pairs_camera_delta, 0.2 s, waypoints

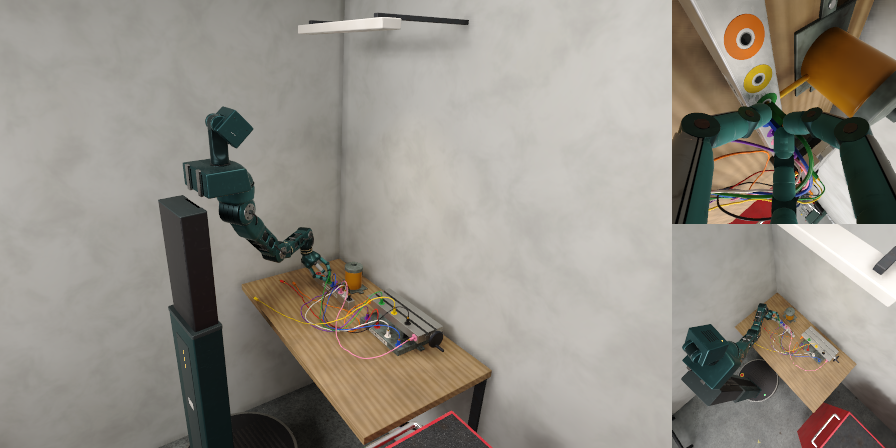R -40 256 2084, 69 71 10, 68 -60 -41, 9, tips 0 -21 153, 7 4 148, -8 4 148. Base. Camera 1940, 2 -93 -37

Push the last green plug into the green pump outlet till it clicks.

position x=+0 y=+17 z=+7 rotation rx=+0.0 ry=-0.6 rz=+0.0 grip=+8 thumb thumb_x=+0 thumb_y=-1 thumb_z=+0 index index_x=-20 index_y=-12 index_z=-17 middle middle_x=+20 middle_y=-12 middle_z=-17
